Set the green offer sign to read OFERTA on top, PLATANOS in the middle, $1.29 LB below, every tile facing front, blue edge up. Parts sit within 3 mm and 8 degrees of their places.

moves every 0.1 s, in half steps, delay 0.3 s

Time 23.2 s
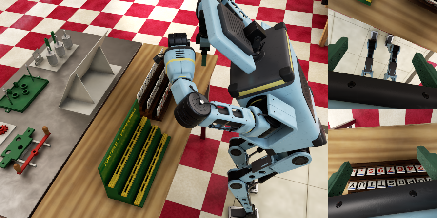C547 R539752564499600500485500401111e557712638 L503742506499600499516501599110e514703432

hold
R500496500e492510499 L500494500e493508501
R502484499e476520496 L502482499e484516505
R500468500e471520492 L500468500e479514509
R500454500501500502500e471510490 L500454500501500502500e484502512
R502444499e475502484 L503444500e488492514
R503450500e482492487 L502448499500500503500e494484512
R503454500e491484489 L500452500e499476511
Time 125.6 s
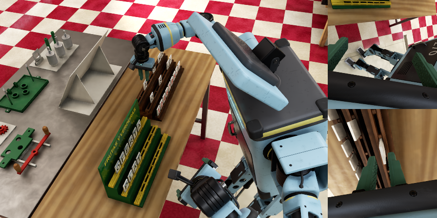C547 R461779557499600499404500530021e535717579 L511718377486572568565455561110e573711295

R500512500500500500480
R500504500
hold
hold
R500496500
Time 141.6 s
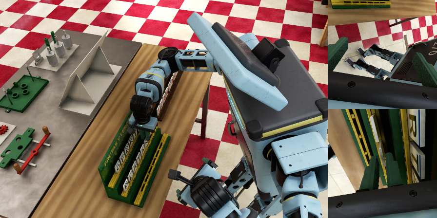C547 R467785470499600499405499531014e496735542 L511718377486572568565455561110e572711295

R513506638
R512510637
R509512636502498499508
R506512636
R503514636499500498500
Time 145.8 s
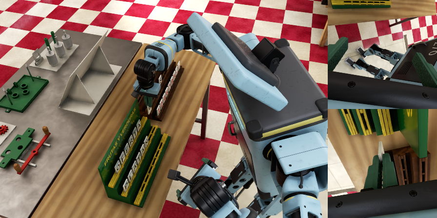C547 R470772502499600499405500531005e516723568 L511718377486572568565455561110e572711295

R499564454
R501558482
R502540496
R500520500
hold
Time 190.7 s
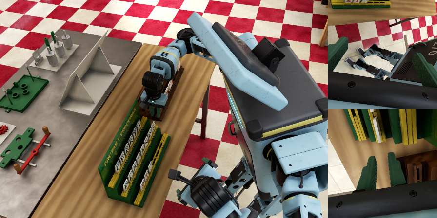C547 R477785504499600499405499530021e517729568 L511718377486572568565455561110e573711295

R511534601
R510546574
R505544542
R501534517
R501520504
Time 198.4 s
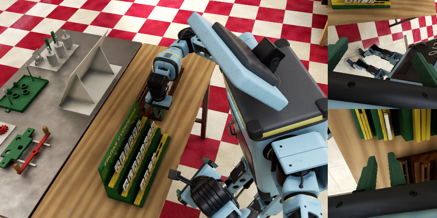C547 R482786503498600498405499531021e519729569 L511718377486572568565455561110e573711295

R520510635
R522510633
R522510633
R522510633e565460507
R522512631
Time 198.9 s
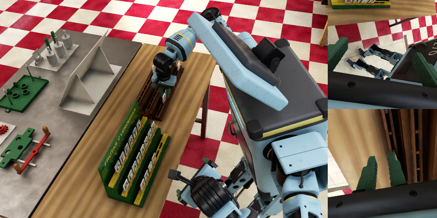C547 R488789539498600499405499530021e545713583 L511718377486572568565455561110e573711295

R520514622
R518516603
R513518577
R507520548
R504516525
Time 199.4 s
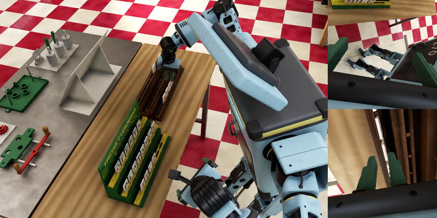C547 R493793573498600499405499530021e561702585 L511718377486572568565455561110e572711295

R502510509
hold
hold
hold
hold
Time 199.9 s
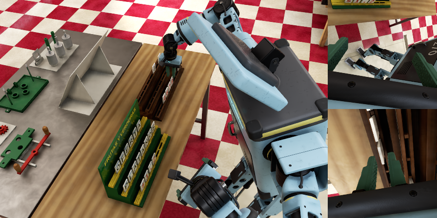C547 R494797582498600499405499530021e561702585 L511718377486572568565455561110e572711295

hold
R499500498
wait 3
R503512500500500497500
R507526502
R504532502500500497500
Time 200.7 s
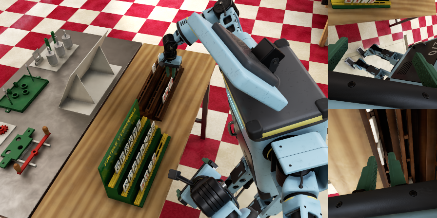C547 R494797582498600499405499530021e561702585 L511718377486572568565455561110e572711295

R501530502
R500522500
R501512502500500500480
hold
hold
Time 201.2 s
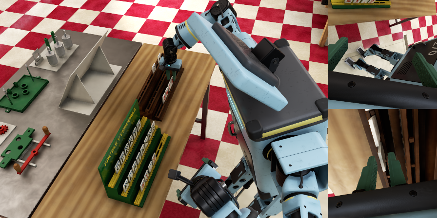C547 R495803582500600499405500530021e558704585 L511718377486572568565455561110e572711295

hold
R499496498
R499478498
R500452500
R500418500
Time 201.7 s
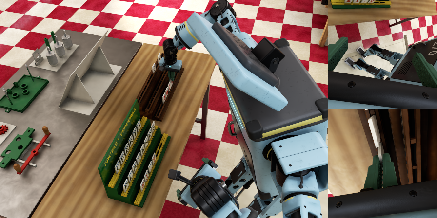C547 R495804582500600499405500530005e558705585 L511718377486572568565455561110e572711295

R499396493e540476499
R494396464
R488416428497500500500
R483458396
R478492377
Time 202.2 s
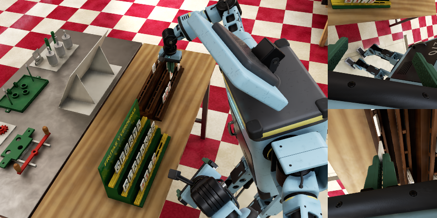C547 R495788581500600499405500530005e564699584 L511718377486572568565455561110e572711295

R479514368500500500500
R480518365
R480520365
R478520367498502501500
R478520367
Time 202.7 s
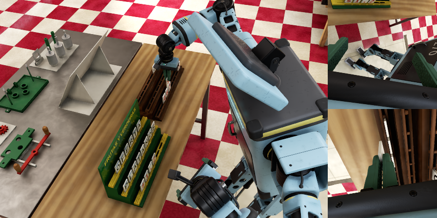C547 R490778551500600499405500530005e559702585 L511718377486572568565455561110e573711295

R481518367
R481518367498500501500e395570448
R480518365e392566435
R480518365e394564421
R481518367
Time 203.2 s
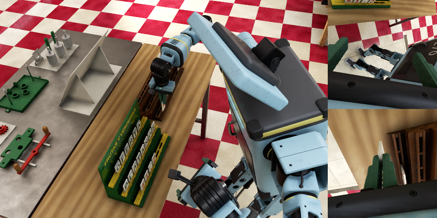C547 R485783515500600498405500531005e535720579 L511718377486572568565455561110e572711295

R481520370
R483526376
R487534393
R489538419500500503500
R494538451
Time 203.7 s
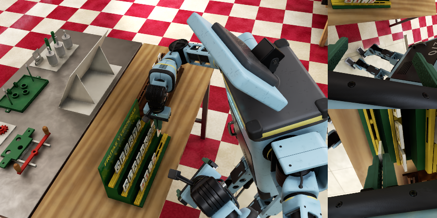C547 R480788480500600498405500531005e508737557 L511718377486572568565455561110e572711295

R497532477
R498518494
R500506500
hold
hold
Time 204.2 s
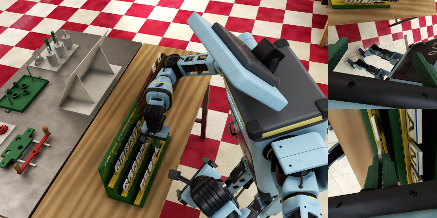C547 R478797465499600498405499531005e500746540 L511718377486572568565455561110e572711295

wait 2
R500502500
R500506500500500497500
R501510502
R501512502
R500512500
R500512500
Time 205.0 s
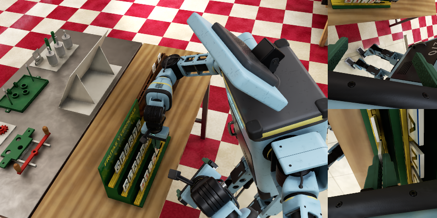C547 R478798465500600498405500531005e500746540 L511718377486572568565455561110e572711295

R500512500
R500512500
R500512500
R500510500
R500508500
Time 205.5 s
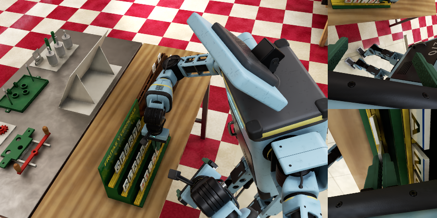C547 R478802465500600498405500531005e501747540 L511718377486572568565455561110e572711295

hold
R500502500
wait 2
R500502500500500500510
R500502500500500500509
R500502500
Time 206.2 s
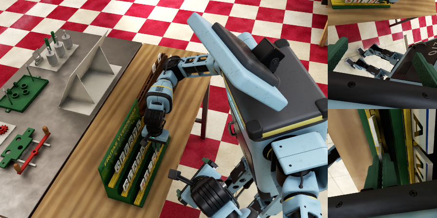C547 R478803465500600498405500531005e501748540 L511718377486572568565455561110e572711295

hold
R500490500
R500468500
R502454519
R510456561
R518468600500500500507
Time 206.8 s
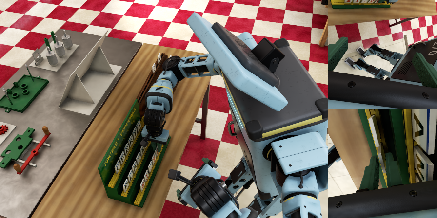C547 R478803465500600498405500531014e501748540 L511718377486572568565455561110e572711295

R522482623
R523492632
R525496634
R525496634
R525496634
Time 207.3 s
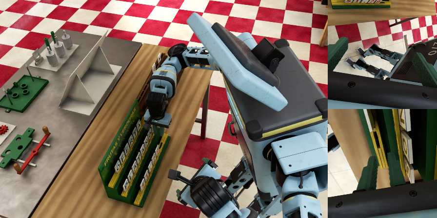C547 R482794483499600498405500531021e509740557 L511718377486572568565455561110e572711295

R523494635
R524494637
R524494637
R525496634
R525496634e576434511
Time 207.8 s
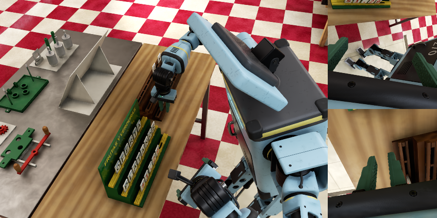C547 R488793519499600498405500531021e536722579 L511718377486572568565455561110e572711295

R525494634e568444505
R525494634501498502500e560456501
R526496633
R525494634
R526496635
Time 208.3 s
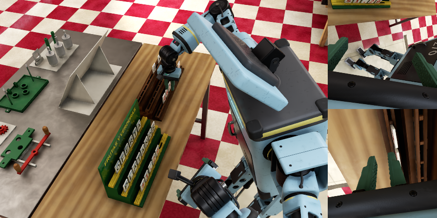C547 R494791555499600498405500531021e558703584 L511718377486572568565455561110e573711295

R525496634
R525498631e508506501
R523506619e500516503
R520518599502498499500e487520503
R513526571e480522503
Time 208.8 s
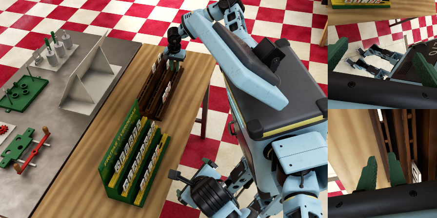C547 R500791591498600498405499530021e567696584 L511718377486572568565455561110e573711295

R507530541
R502524516
R501514504
hold
hold
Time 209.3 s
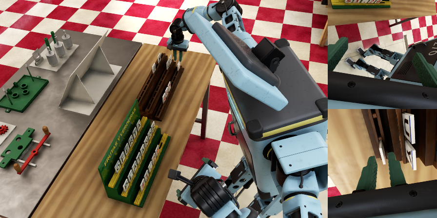C547 R504795613498600498405499530021e564701585 L511718377486572568565455561110e573711295

R503510500
R504522502502502499500
R504530502
R500530500
R500522500
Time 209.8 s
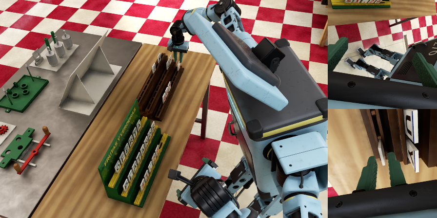C547 R505799615499600499405499530021e563702585 L511718377486572568565455561110e572711295

R498512501500500500480
R500504500
hold
hold
R500496500
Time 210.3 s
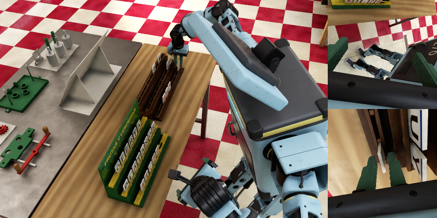C547 R505804615499600499405499531014e560704585 L511718377486572568565455561110e572711295

R500478500
R500456497
R495432478
R491422453
R485440417e532470495
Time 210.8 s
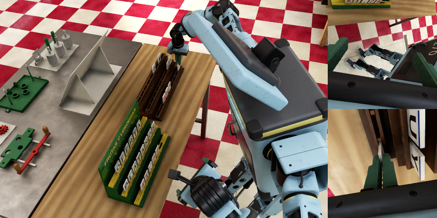C547 R505803615499600499405500531005e561703585 L511718377486572568565455561110e572711295

R480470388e520482497
R476492373
R476500371
R475506369
R475506369
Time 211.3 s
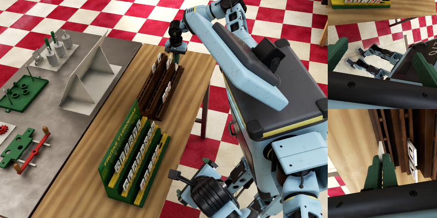C547 R501787595499600500405499530005e569695584 L511718377486572568565455561110e572711295

R475506369
R476504371498502501500
R476504371
R478504369497500500500
R477504368
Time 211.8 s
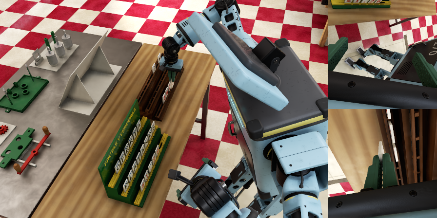C547 R496788560499600500405500530005e562698584 L511718377486572568565455561110e573711295

R477504368
R477504368
R476504371e402578458
R476506371498502501500e398574443
R476504371e398570430
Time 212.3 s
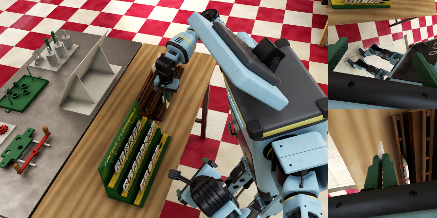C547 R490789525500600499405500530005e544714582 L511718377486572568565455561110e573711295

R479510371e401568418
R478512377
R483522396
R486528419
R493532452
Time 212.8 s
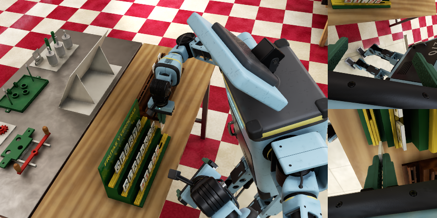C547 R484790491499600498405500531005e517734566 L511718377486572568565455561110e572711295

R498530478
R499518493
hold
hold
hold
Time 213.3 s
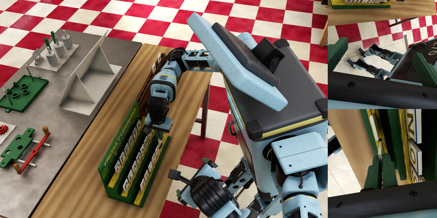C547 R482797476499600498405500531005e506744551 L511718377486572568565455561110e572711295

R501502502500498500500
R502506499501498502500
R502510499
R502512499
R500512500
R500512500
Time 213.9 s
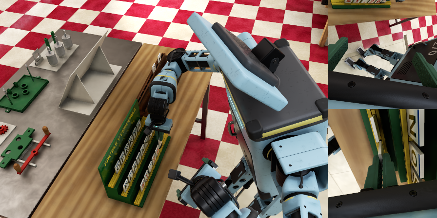C547 R482798476499600498405499530005e506745550 L511718377486572568565455561110e572711295

R500512500
R500512500
R500510500
R500510500
R500508500
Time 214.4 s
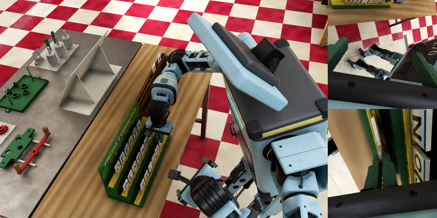C547 R482802476499600498405499531005e507746550 L511718377486572568565455561110e572711295

hold
hold
hold
hold
R500500500
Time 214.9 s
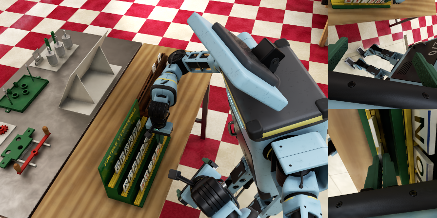C547 R482803475499600498405499531005e507747550 L511718377486572568565455561110e572711295

hold
hold
hold
R500500500500500500510
R500500500500500500509
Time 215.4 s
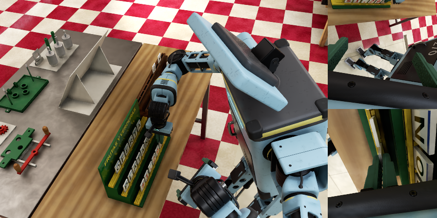C547 R482803475499600498405499531005e507747550 L511718377486572568565455561110e572711295

hold
R500488500
R500468500
R508438497
R519410492500500500540
